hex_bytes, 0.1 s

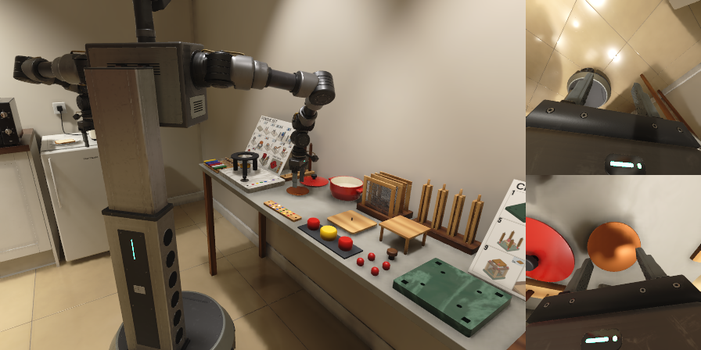R 167 535 1409, 0 100 0, -47 0 -88, 76. L -870 394 1608, 0 100 0, 51 0 86, 68. Base. Camera 587, 0 33 94, 100 0 0

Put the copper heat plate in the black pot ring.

8008008008008008004E780080080080080080060C800800800
